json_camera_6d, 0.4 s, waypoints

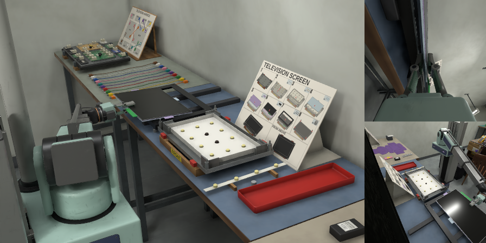R -223 -68 2109, 90 -26 36, -10 -90 -42, 10. Base. Camera 1632, -6 -91 -40
{"arm": {"position": [-0.223, -0.068, 2.109], "rotation": [-0.432, -0.338, 0.836, -0.098, -0.904, -0.416], "gripper": 0.010}, "base": [0.000, 0.000, 0.000]}

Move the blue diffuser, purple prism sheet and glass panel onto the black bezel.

{"arm": {"position": [-0.221, -0.055, 2.114], "rotation": [-0.428, -0.341, 0.837, -0.066, -0.912, -0.405], "gripper": 0.007}, "base": [0.000, 0.001, -0.001]}
